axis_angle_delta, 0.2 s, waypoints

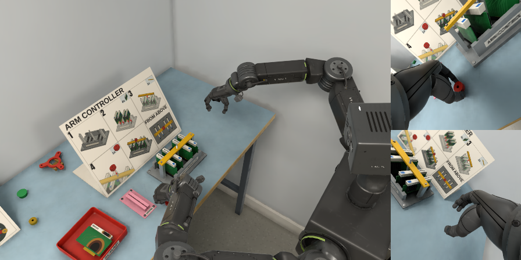R 606 -217 1002, 0 0 -100, 96 28 0, 44, tips 13 11 104, 20 68 105, 5 68 105, -8 34 55, -18 33 50. L 554 150 864, 0 -1 -100, -100 0 0, 12, tips 13 -21 105, 13 -55 105, 5 -37 62, -8 -33 55, -18 -33 50. Base. Camera 119 593 1818, 42 -58 -70, -81 -59 1

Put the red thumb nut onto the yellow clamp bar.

right gripper: 4.4; thumb: 0.0 0.0 0.0; index: 0.0 -0.1 0.0; middle: 0.0 -0.1 0.0; ring: 0.0 0.0 -0.1; little: 0.0 0.0 0.0
left position: 0.0 0.0 0.0; gripper: 0.0; thumb: 0.1 -1.2 -0.3; index: 0.2 1.1 -0.4; middle: 0.0 0.0 -0.3; ring: 0.0 0.0 -0.3; little: 0.1 0.0 -0.2
base: 0.0 0.0 0.0
